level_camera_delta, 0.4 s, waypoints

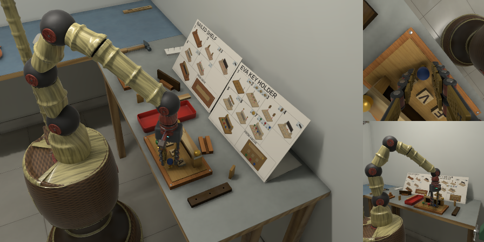R -47 1001 873, 0 100 0, -98 0 22, 33. Base. Camera 1073, 0 68 74, 100 0 0

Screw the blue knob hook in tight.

R500500500500390499467 B500500500
